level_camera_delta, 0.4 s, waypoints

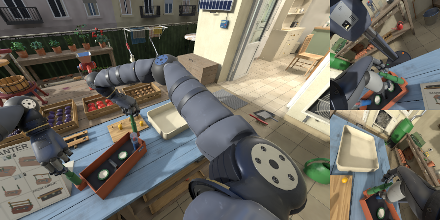R -178 439 484, 0 100 -1, 100 0 -1, 26, tips 15 26 124, 24 67 125, 6 68 125, -10 41 63, -22 40 57. L -369 436 208, 0 100 0, -69 0 72, 26, tips 15 -27 124, 24 -67 125, 6 -68 125, -10 -41 63, -22 -40 56. Base. Head -46 40. Camera 682, 0 65 76, 100 0 0

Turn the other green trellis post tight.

R501500500500442500499t500500500i500500500m500499500r500500503l501500502 L500501499500444500501t500500500i500499500m500500500r500500503l500501502 B500500500
